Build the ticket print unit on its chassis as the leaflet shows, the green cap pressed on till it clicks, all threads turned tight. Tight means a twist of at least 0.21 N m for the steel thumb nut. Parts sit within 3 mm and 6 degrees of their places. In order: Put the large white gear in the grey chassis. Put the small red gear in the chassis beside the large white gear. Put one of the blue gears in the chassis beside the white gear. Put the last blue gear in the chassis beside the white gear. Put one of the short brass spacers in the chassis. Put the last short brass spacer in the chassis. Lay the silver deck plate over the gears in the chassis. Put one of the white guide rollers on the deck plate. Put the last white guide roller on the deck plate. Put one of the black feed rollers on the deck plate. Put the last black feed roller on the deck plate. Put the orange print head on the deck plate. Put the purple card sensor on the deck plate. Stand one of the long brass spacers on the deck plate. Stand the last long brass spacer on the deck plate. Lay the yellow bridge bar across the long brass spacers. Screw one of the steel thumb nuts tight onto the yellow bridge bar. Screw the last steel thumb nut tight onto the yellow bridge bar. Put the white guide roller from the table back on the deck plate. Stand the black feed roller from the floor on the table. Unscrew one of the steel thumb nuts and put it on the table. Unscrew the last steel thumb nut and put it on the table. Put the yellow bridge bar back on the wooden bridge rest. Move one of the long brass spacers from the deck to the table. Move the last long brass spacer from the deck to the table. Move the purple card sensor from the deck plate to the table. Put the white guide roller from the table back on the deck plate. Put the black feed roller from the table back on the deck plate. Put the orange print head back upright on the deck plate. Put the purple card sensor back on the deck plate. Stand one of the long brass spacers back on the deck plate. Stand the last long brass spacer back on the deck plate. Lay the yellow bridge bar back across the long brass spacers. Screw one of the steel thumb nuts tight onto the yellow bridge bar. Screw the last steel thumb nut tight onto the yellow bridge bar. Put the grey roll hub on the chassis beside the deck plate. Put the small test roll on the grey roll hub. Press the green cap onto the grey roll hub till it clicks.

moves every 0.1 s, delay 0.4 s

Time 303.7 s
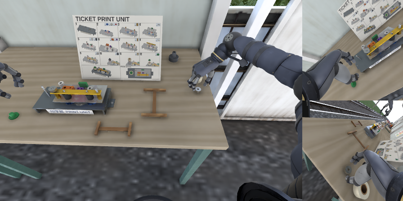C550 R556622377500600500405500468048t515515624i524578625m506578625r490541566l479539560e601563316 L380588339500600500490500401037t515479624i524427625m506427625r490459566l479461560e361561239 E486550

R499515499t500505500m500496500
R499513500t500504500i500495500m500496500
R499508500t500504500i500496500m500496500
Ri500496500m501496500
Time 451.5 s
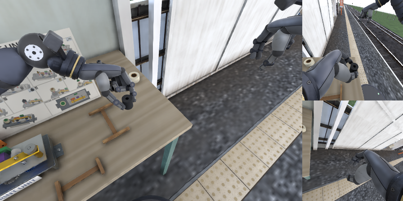C550 R577560339500600500508500600036t515521625i523572625m506573625r490540566l479539559e639539258 L485576314549571449429499430012t515472624i515436625m507455562r490457556l478458551e383565284 E500550

R500500500 B500501580
B500501577
B500501575
B500501573
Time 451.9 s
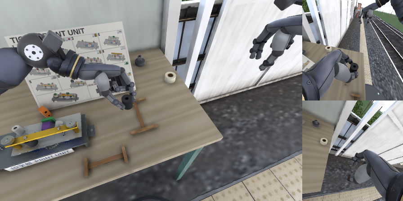C550 R576560339499600500508500600036t515521625i523572625m506573625r490540566l479539559e636538259 L484576314549571449429499430012t515472624i515436625m507455562r490457556l478458551e380565284 E500550

B501501570
B500501565
B499501560
B499501557
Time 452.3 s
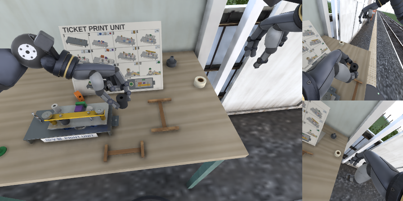C550 R572559340500600500508500600036t515521625i523572625m506573625r490540566l479539559e632536264 L480576315549571449429499430012t515472624i515436625m507455562r490457556l478458551e376565281 E500550

B499501555
L497502502 B499501551
R500501499 B499501546
B500501540
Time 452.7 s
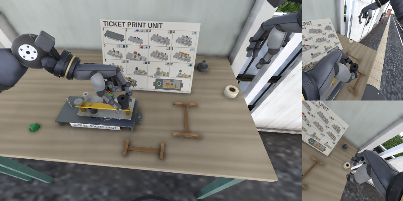C550 R573559339500600500508500600036t515521625i523572625m506573625r490540566l479539559e631537265 L481576314549571449429499430012t515472624i515436625m507455562r490457556l478458551e374565277 E500550

B500501535
R501501499 B499501530
B499501526
Lt500480494 B500501521
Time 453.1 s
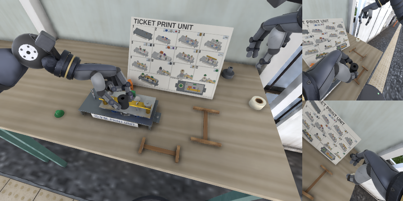C550 R573559339500600500508500600036t515521625i523572625m506573625r490540566l479539559e633537263 L481576314549571449429499430012t515472624i515436625m507455562r490457556l478458551e376565279 E500550

B500501516
R502501498 L502501500 B498501512
L500501499 B498501509
Lt503484495i503516495
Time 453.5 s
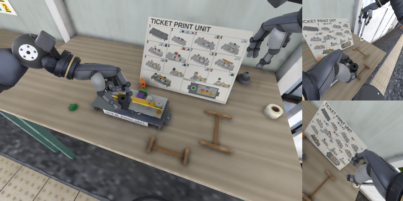C550 R573559339500600500508500600036t515521625i523572625m506573625r490540566l479539559e633537264 L481576314549571449429499430012t515472624i515436625m507455562r490457556l478458551e376565278 E500550

Lt502490498i501510498
Lt502491498i501509498
hold
hold
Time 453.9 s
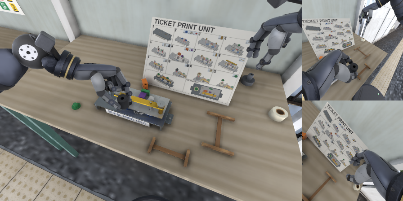C550 R572560339499600500508500600036t515521625i523572625m506573625r490540566l479539559e629537265 L480576314549571449429499430012t514472624i515436625m507455562r490457556l478458551e372565278 E500550

hold
hold
hold
hold
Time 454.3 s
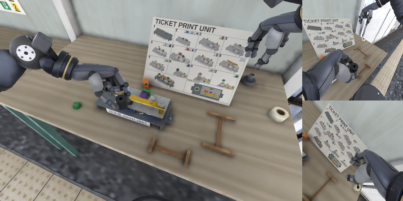C550 R571559339500600500508500600036t515521625i523572625m506573625r490540566l479539559e629537266 L479576314549571449429499430013t515472624i515435626m507455562r490457556l478458551e372565276 E500550

L498508498 B500500500
L498518498
L498530497
L497540497
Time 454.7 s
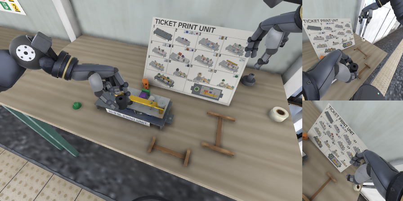C550 R571560339500600500508500600036t515521625i523572625m506573625r490540566l479539559e629537266 L479576314549571449429499430013t515472624i515435626m507455562r490457556l478458551e371565276 E500550

L496546497
L496549497501501499500
L497550497
L497548497t502490498i502511497e507517502
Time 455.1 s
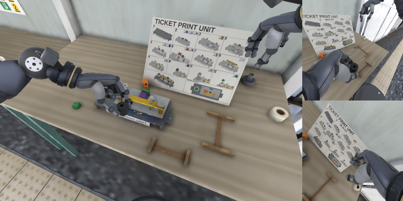C550 R571560339500600500508500600036t515521625i523572625m506573625r490540566l479539559e629537266 L479585314549571449429499430013t515472624i515435626m507455562r490457556l478458551e371568274 E500550

L497542497t502488497i502513496e507515503
L497534497501500500500t502485496i502515495e507513504
L498526498i502515495
L498519498t501484496
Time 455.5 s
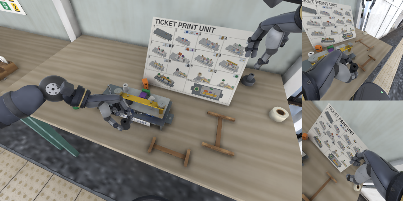C550 R571560339500600500508500600036t515521625i523572625m506573625r490540566l479539559e629537266 L478603313549571449428500431013t515472624i515435626m507455562r490457556l478458551e371575270 E500550

L498510498t501487497i502512497
L498503499t501490498i501509498
hold
hold
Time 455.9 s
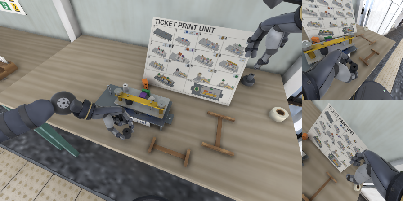C550 R571560339500600500508500600036t515521625i523572625m506573625r490540566l479539559e629537266 L477619312549571449428501431012t515473624i515436625m507455562r490457556l478458551e372580269 E500550

hold
hold
L497501498
hold
hold
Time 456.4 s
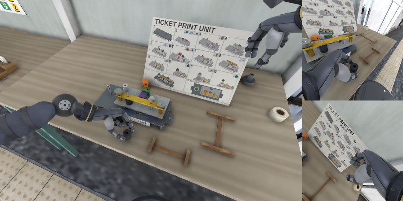C550 R571560339500600500508500600036t515521625i523572625m506573625r490540566l479539559e629537266 L477621312549571449428501431013t515472624i515435626m507455562r490457556l478458551e372581268 E500550

hold
L499505499
L499510499
L499511499
L498509499
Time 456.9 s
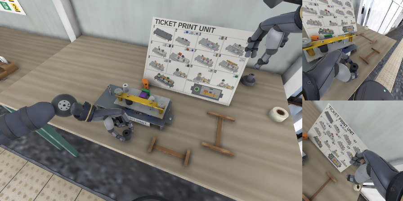C550 R571560339500600500508500600036t515521625i523572625m506573625r490540566l479539559e629537266 L477621312549571449428501431013t515472624i515435626m507455562r490457556l478458551e372581268 E500550

L498508499
L499507499
hold
hold
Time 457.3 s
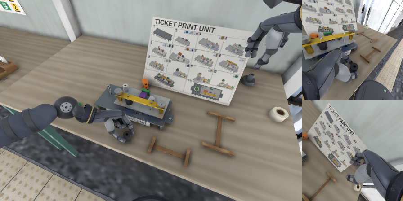C550 R571560339500600500508500600036t515521625i523572625m506573625r490540566l479539559e629537266 L477624312549571449428500431013t515472624i515435626m507455562r490457556l478458551e372582268 E500550

hold
Lt501495499i501505499
Lt500501500i500501500
Lt500502500i500499500
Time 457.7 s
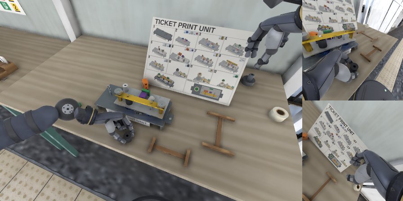C550 R571560339500600500508500600036t515521625i523572625m506573625r490540566l479539559e629537266 L477626312549571449428501431013t515472624i515435626m507455562r490457556l478458551e373583268 E500550

Lt500502500i500497500
Lt500503500i500496500
Lt500507500i500492500m500501503r500501502l500501501
Li500492500m500501506r500503503l501503503
Lr500502506l501502505
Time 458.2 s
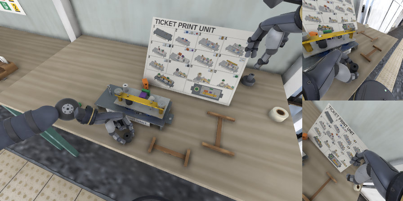C550 R571560339500600500508500600036t515521625i523572625m506573625r490540566l479539559e629537266 L477626312549571449428501431016t515475625i515434626m507455562r490457556l478458551e373583268 E500550

Li500498500m499500506r500501504
Lm499500506l500500502
Lr500500502l500500503
hold
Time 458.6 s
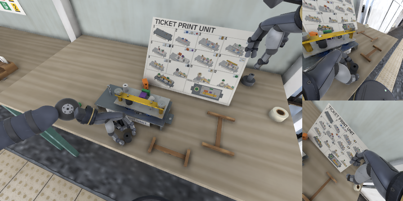C550 R571560339500600500508500600036t515521625i523572625m506573625r490540566l479539559e629537266 L477626312549571449428501431025t515481625i515425626m507456567r490459558l478460553e373583268 E500550

Lm500500502r500500502l500500503
Lr500500502
Lr500500502
Lr500500502l501500501
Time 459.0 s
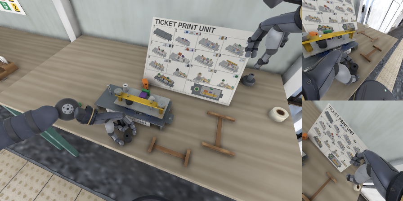C550 R571560339500600500508500600036t515521625i523572625m506573625r490540566l479539559e629537266 L477626312549571449428501431027t515482625i515424626m506456573r490459562l478461557e373583268 E500550

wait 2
L498493499
L498484499
L499475499
L499470499
L498474499
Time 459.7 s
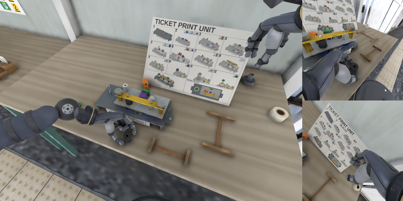C550 R571560339500600500508500600036t515521625i523572625m506573625r490540566l479539559e629537266 L477626312549571449428501431027t515482625i515424626m506456574r490459566l479461560e373583268 E500550

L498482499
L499492499
L499498499
hold
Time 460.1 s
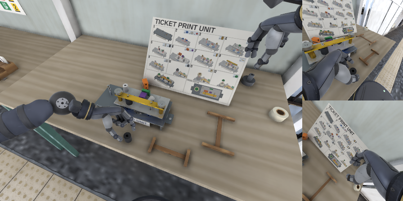C550 R571560339500600500508500600036t515521625i523572625m506573625r490540566l479539559e629537266 L477616312549571450428501431027t515482625i515424626m506456574r490459566l479461560e371579268 E500550

hold
Lt500501500i500499500
Lt500507501i501492501m500499510
Lt500518501i502482501m499487534
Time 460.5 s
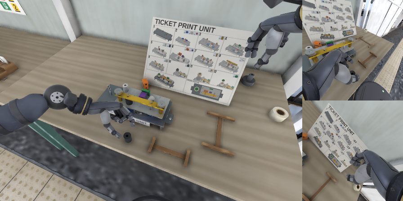C550 R571560339500600500508500600036t515521625i523572625m506573625r490540566l479539559e629537266 L477611312549571450428500431027t515482625i515424626m506456574r490459566l479461560e371577268 E500550

Lt500525499i505476499m499457547
Lt500523497i505480497m499443537
Li506489497m501458515
Lm502476502
Lm501490499
hold
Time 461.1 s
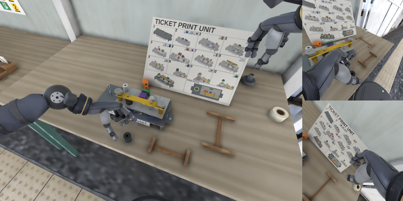C550 R571560339500600500508500600036t515521625i523572625m506573625r490540566l479539559e629537266 L477611312549571449428501431060t515499626i517405627m505442610r490459566l479461560e371577268 E500550

hold
hold
hold
hold
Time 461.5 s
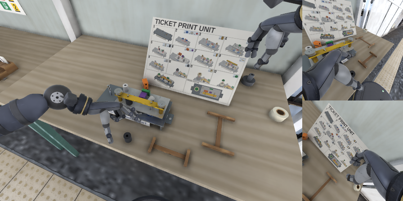C550 R571560339500600500508500600036t515521625i523572625m506573625r490540566l479539559e629537266 L477611312549571449428501431096t515512623i523398625m506397626r490459566l479461560e371577268 E500550

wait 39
L500490500t500493502i501500500m500503500
L502480501501502500500t500484502i501508500m500512500e507495517
L507478503503508502500t500484501i501509499m500513500
L511481506505514504500t500489500i500508499m500512500
L512485507507517505500t500491499i500509499m500512500
R499501499 L511490506508517505500t500487500i500512500m500512500
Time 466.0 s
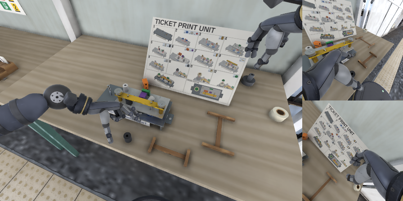C550 R571560339500600500508500600036t515521625i523572625m506573625r490540566l479539559e629537266 L477610312549571449428501431096t515511623i523399626m506395625r490459566l479461560e371577269 E500550

L510492505508517504500t500486500i500512500m500512500
L510493505508517504500t500495500i500508500
L510493505508517503500t500496500i500502500m500502500l500500499
L510494505508518503500t499500500i500503500m500503500l500500499
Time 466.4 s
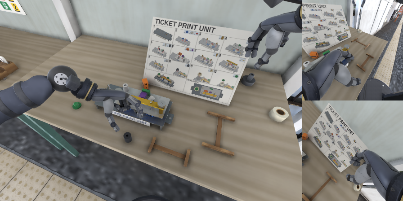C550 R571559339500600500508500600036t515521625i523572625m506573625r490540566l479539559e629537266 L481601315536577447417501444068t515494624i524410625m506411625r490459566l479461560e376575279 E500550

L511495504509518502500t500497500i500504500m500504500l500500499
L511495504509517502500t500496500i500503500m500503500
L511495504509517501500t501487498i499507499m500506499r500500497l500500498e531491525
L510496504509517500500t500497500i500502500m500502500r500501500l500500501
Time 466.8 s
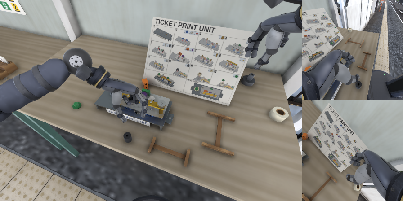C550 R571560338500600500508500600036t515521625i523572625m506573625r490540566l479539559e629537266 L485598317520584449407501464046t515483624i524422625m506422625r490459566l479461560e386575291 E500550

L510496505509517499500t500503500m501500500r500500501
L510496505509517499500i500498501
L510496504509518499500
L510496504509518499500i500499500
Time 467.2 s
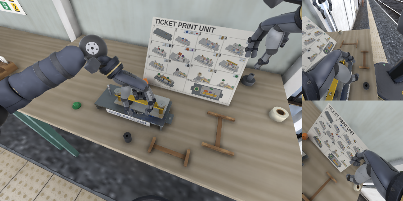C550 R571560338500600500508500600036t515521625i523572625m506573625r490540566l479539559e629537266 L489596320505590457401500490039t515479624i524426625m506426625r490460566l479461559e396572300 E500550

L510497504508517498500
L510497504508517497500
L510497504508517496500
L509498505508517496500
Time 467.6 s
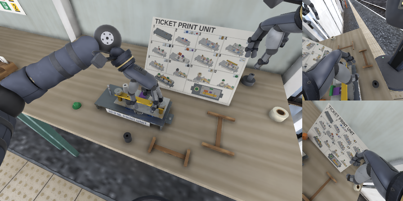C550 R571560338500600500508500600036t515521625i523572625m506573625r490540566l479539559e629537266 L494594323495595471402501519038t515479624i523427626m507427625r490460566l479461560e405570306 E500550

L509499505508517495500
L511499505508517495500e527493509
L514501507507516495500
L516504509506514495500
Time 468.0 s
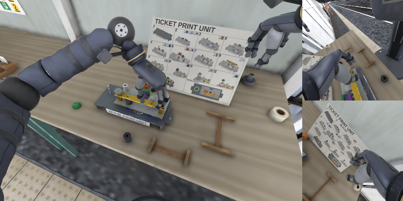C550 R571560338500600500508500600036t515521625i523572625m506573625r490540566l479539559e629537266 L499592326493598484410500544038t515480624i524426625m507427625r490460566l479461560e413568310 E500550

L513511508503509497500
L507515504
L502511501
L499504499501500499500
